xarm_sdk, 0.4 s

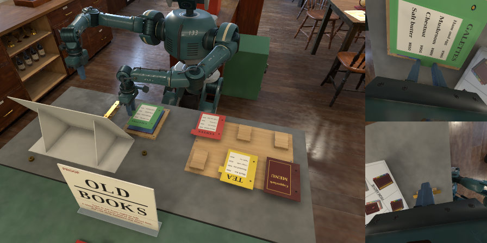R 467 -370 173, -1 0 -100, -99 -14 1, 0. L 464 -109 46, 0 1 -100, 99 16 0, 29. Base. Camera 1203 509 820, -67 -31 -67, -42 91 1
right.set_servo_cartesian([466.7, -370.2, 173.1, 179.6, 0.1, -81.7])
right.set_gripper_position(0)
left.set_servo_cartesian([464.2, -109.1, 45.6, -179.8, -0.4, 99.2])
left.set_gripper_position(222)
base.move(0.0, 0.0, 0.0)

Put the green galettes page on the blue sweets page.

right.set_servo_cartesian([466.7, -370.2, 173.2, 179.5, 0.2, -81.7])
left.set_servo_cartesian([464.3, -108.8, 39.6, -179.8, -0.4, 99.2])
left.set_gripper_position(0)
base.move(-0.1, 0.0, 0.0)
